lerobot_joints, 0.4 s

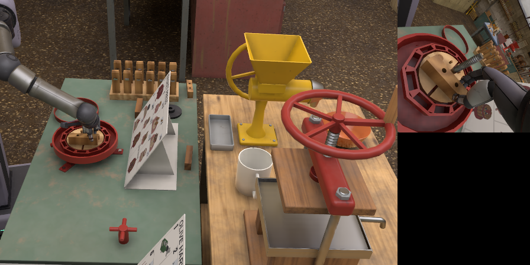R joints 92 87 56 73 -38 -66 -113, 361 -443 104, 4 0 -100, 25 97 1, 21, tips 13 23 104, 20 57 105, 6 56 105, -8 36 48. Torso joints 828. Base. Camera 300 -1901 1225, 25 76 -60, 96 -27 6
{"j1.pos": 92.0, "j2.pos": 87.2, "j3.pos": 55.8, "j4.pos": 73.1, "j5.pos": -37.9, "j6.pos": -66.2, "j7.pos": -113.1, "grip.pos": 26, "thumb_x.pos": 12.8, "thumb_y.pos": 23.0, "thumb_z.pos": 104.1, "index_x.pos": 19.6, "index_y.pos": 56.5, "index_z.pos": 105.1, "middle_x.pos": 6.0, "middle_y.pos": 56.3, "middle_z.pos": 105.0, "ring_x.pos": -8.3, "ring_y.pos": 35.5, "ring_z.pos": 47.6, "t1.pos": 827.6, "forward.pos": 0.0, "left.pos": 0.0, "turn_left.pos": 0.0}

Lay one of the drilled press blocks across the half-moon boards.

{"j1.pos": 91.1, "j2.pos": 86.2, "j3.pos": 55.2, "j4.pos": 72.2, "j5.pos": -36.5, "j6.pos": -65.8, "j7.pos": -114.7, "grip.pos": 8, "thumb_x.pos": 13.8, "thumb_y.pos": 36.0, "thumb_z.pos": 100.1, "index_x.pos": 19.6, "index_y.pos": 49.5, "index_z.pos": 103.1, "middle_x.pos": 5.0, "middle_y.pos": 48.3, "middle_z.pos": 102.0, "ring_x.pos": -8.3, "ring_y.pos": 36.5, "ring_z.pos": 46.6, "t1.pos": 827.6, "forward.pos": 0.0, "left.pos": -0.1, "turn_left.pos": 0.0}
